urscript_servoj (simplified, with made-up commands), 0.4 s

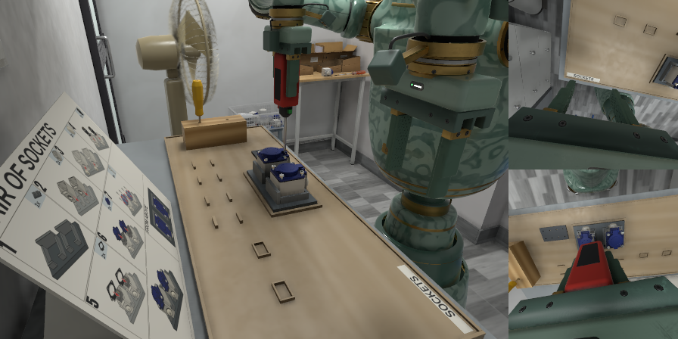R joints 109 18 -85 101 -119 118 38, 428 -27 1078, 1 1 -100, -13 99 1, 42. L joints 103 72 -82 118 142 -125 91, 409 340 1051, 0 -1 -100, 1 -100 1, 62. Torso joints 309. Base. Camera 699 623 1236, -26 -86 -44, -95 30 -2
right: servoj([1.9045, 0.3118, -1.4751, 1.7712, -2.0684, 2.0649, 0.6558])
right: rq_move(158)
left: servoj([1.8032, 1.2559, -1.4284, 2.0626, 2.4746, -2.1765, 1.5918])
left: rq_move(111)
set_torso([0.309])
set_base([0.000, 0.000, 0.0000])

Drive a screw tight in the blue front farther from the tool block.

right: servoj([1.9075, 0.2619, -1.4714, 1.7284, -2.0723, 2.0726, 0.6992])
right: rq_move(181)
left: servoj([1.8002, 1.2586, -1.4276, 2.0617, 2.4719, -2.1741, 1.5866])
